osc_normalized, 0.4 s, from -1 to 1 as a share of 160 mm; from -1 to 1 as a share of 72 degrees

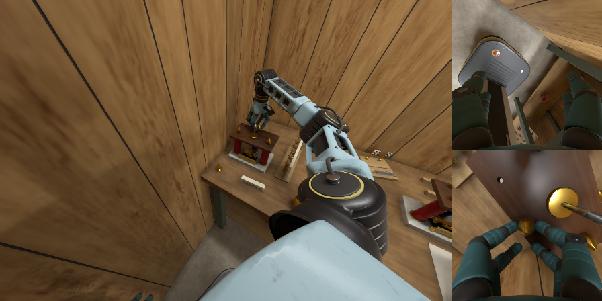R 467 -581 935, 0 1 -100, 30 96 0, 23, tips 18 -19 131, 19 19 131, -19 15 131, -19 -15 131. L 239 171 709, 11 -37 -92, 67 -65 34, 112, tips 19 66 131, 19 -66 131, -19 -66 131, -19 66 131. Base. Head -42 45. Camera 112 -56 1375, 53 -47 -71, -67 -74 0

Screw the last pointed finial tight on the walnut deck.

[-0.042, -0.053, -0.004, 0.000, 0.000, -0.473, 0.94, 0.000, 0.076, -0.032, 0.000, -0.109, -0.053, 0.000, -0.102, -0.053, 0.000, 0.108, -0.054, 0.000, 0.000, 0.000, 0.000, 0.000, 0.000, -1.00, 0.000, 0.000, 0.000, 0.000, 0.000, 0.000, 0.000, 0.000, 0.000, 0.000, 0.000, 0.000, 0.000, 0.000, 0.000, 0.000, 0.000]
